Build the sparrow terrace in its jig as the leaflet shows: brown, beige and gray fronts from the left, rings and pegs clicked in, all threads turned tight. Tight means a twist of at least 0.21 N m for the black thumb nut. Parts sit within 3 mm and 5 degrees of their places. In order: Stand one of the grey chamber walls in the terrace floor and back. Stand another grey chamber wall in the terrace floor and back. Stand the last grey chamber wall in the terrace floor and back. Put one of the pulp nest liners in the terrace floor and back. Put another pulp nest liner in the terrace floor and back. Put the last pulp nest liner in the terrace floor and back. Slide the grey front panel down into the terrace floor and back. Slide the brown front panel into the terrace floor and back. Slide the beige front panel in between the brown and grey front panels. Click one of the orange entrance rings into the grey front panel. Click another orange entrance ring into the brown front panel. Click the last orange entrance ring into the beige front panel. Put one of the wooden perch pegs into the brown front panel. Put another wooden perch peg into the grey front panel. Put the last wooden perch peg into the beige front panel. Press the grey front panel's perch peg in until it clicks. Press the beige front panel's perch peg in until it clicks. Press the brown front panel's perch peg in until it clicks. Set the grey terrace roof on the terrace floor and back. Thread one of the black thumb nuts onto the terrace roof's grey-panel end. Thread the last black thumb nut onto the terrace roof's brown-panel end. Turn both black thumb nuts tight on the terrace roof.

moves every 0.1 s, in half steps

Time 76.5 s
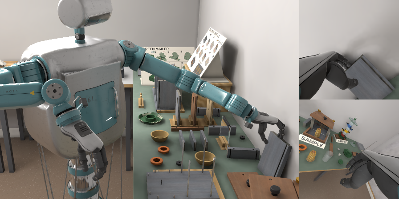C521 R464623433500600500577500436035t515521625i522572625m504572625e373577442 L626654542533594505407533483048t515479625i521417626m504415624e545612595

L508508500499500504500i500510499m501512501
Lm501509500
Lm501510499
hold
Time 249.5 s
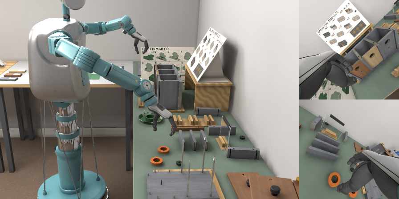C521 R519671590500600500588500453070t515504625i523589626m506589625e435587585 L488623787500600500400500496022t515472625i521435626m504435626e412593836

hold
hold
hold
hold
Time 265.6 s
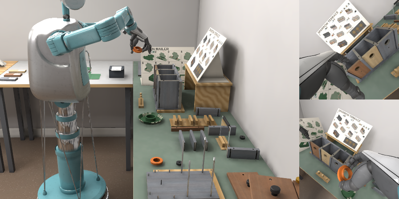C521 R485599704483594528598514514049t515514624i524577625m507577625e455559615 L487623787500600500400500495096t515512623i524394624m507394625e412593836

L500500483483496514500t500489502i500515502m500511500
L503498472472494523500t500485501m500512500
L503498463463492531500i500504500m500512500
Rm499492498 L503500458458492537500t500497500i500503500m500505500
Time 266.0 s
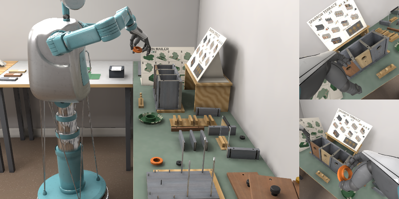C521 R485599704483594528598514514049t515514624i524577625m507577625e455559615 L487623780482596478402480493074t516497625i524408626m506408625e417594834

L501502456456490538500t500498500i500503500m500504500
L500502455455490537500t500496500i500501500
L500502455455490537500t500499500
L500504455456490538500t500499500i500501500m500502500
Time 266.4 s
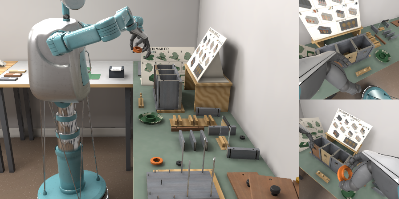C521 R485599704483594528598514514048t515514624i524577625m506577625e455559615 L486622769461575447412452498070t516495625i524410626m506410625e423598830

L500506455456490538500t500495500i500503500m500504500
L500506455455490537500t500501500i500498500m500501500
L499506453455490537500t500496500i500501500m500501500
L497506452456492538500t499503500i500500499m500498500
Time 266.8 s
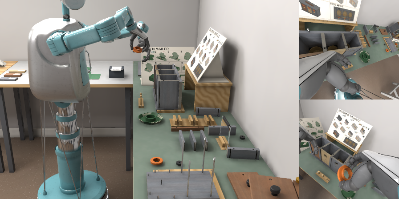C521 R485599704483594528598514514048t515514624i524577625m506577625e455559615 L485622758449541425428431511067t516493625i524410626m506412625e427604826

L497508452456490538500
L497508452456490538500
L494508452455490537500i500499500
L496506450455490537500e496540482
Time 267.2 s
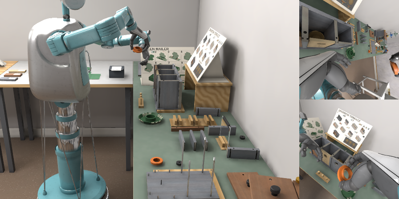C521 R485599704483594528598514514048t515514624i524577625m506577625e455559615 L485622747449500414448421532070t515496625i524411625m506411625e428613821

L494508449456490538500e493544479
L493508448456490538500
L493508448456490538500
L493506448456490538500
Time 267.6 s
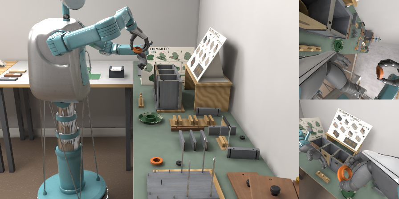C521 R485599704483594528598514514048t515514624i524577625m506577625e455559615 L484622736460459418467423554070t515496625i524410625m506411625e426623816

Rt500517498 L492506446455490537500
L490506445455490537500
L490506445458490537500e466572443
L490504445456490538500e456580425
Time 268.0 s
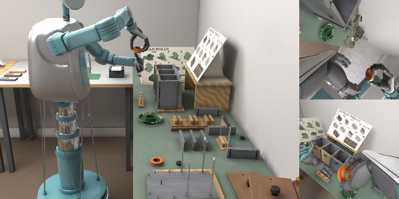C521 R485599704483594528598514514048t514514624i524577625m506577625e455559615 L483622726481427434481437575070t515496625i524410625m506411625e420637806

L490504442456490538500e449580412
L490502442456490538500e446572409
L490502445458492537500e444562404
L492500452462492532500e446546409
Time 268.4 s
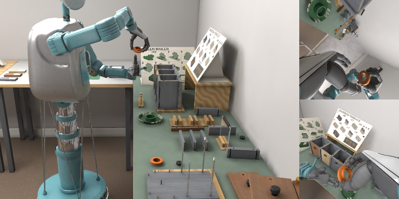C521 R485599704483594528598514514048t514514624i524577625m506577625e455559615 L482621716505410457490457590070t515496625i524410625m506411625e409652787

L492500460469494525500
L494500475480496517500
hold
hold
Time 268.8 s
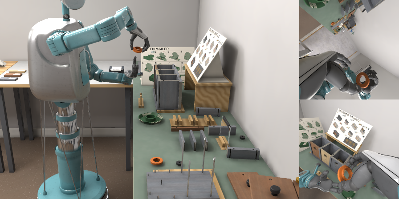C521 R485599704483594528598514514048t514514624i524577625m506577625e455559615 L481621711518406472491470595070t515496625i524410625m506411625e403656777

L500500500
hold
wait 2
L503476492499500499500
L507450484
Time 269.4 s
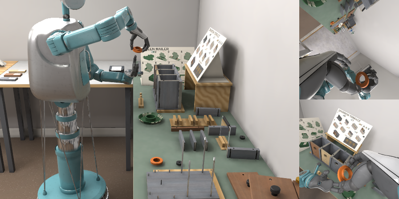C521 R485599704483594528598514514048t514514624i524577625m506577625e455559615 L482620710518406472491470595070t515496625i524410625m506411625e403656777

L509438480499500499500
L507444482
L506456486
L504466490
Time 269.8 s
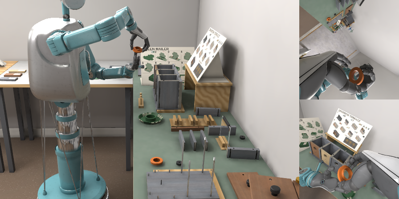C521 R485599704483594528598514514048t514514624i524577625m506577625e455559615 L483607706517405473491471595070t515496625i524410625m506411625e407655776

L504474493500498500500
L503478494
L503488497
L501496499
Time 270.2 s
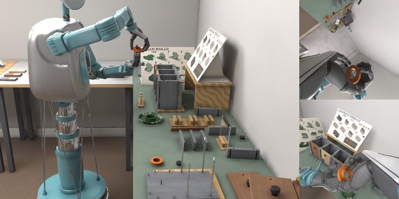C521 R485599704483594528598514514048t514514624i524577625m506577625e455559615 L484604706517405473490471595070t515496625i524410625m506411625e409654776

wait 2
Lt500497499i500506500m500505500
hold
Lt500496500i500506500m500505500
Lt500495500i500506500m500505500
